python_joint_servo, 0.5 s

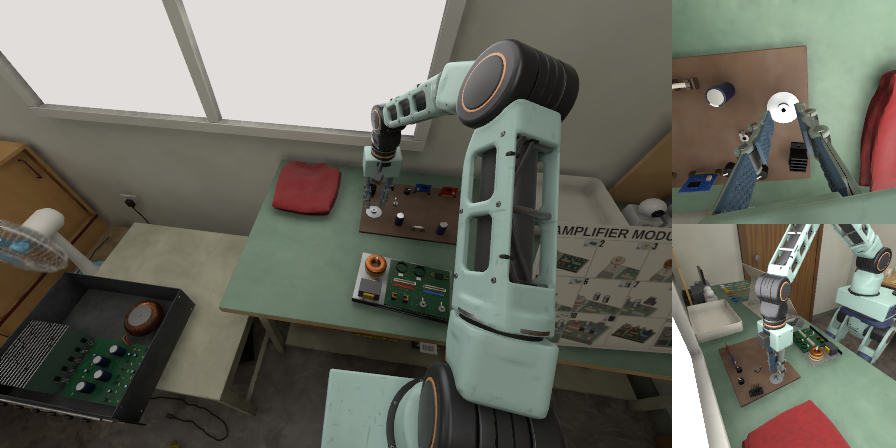R joints 7 53 24 82 -25 51 18, 606 90 60, 0 0 -100, -12 99 0, 32. Torso joints 366. Base. Camera -5 143 697, 62 7 -78, 11 -99 0
arm.servo_j([0.118, 0.918, 0.428, 1.424, -0.433, 0.889, 0.311])
arm.gripper.move(0.032)
torso.move(0.366)
base.move(0.000, 0.000, 0.000)

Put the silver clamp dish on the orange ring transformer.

arm.servo_j([0.108, 0.960, 0.409, 1.423, -0.444, 0.846, 0.317])
